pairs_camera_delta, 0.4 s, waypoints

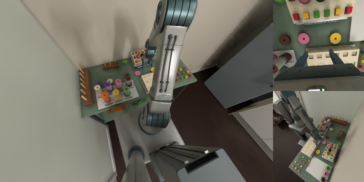R 97 -216 820, -2 44 90, 94 -29 16, 74. Base. Camera 734, 0 -48 -88

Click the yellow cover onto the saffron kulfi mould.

position x=+67 y=-27 z=+60 rotation rx=-2.3 ry=+1.0 rz=-0.5 | base forward=+0 left=+0 turn_left=+0.0
